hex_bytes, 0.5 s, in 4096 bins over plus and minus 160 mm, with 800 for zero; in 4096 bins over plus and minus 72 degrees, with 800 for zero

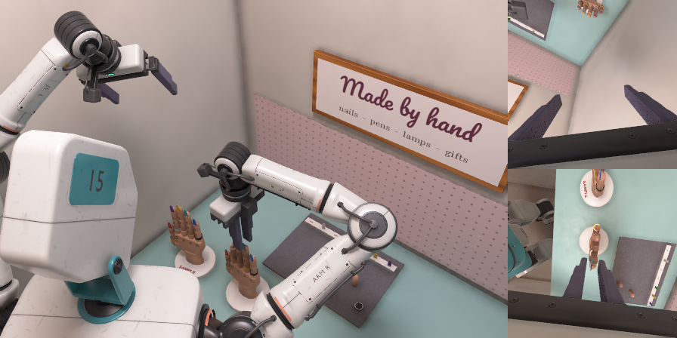R -79 870 688, 0 100 0, 66 0 75, 23. L -280 551 862, 15 82 55, -99 15 4, 128. Base. Camera 1930, -4 68 73, 100 6 0

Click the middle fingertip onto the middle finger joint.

6B3A3673C7FF805976C8E800800800800800800000800800800
